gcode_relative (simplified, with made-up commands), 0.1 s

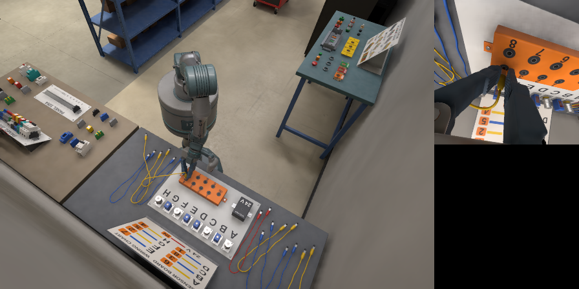R 437 -90 68, 37 -33 -87, 71 70 4, 12. Base. Camera 1019 -147 1254, -52 18 -84, 25 97 5

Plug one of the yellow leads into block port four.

G91 G1 X-0.6 Y-0.1 Z-1.5 A0.0 B0.0 C0.0 S0.0
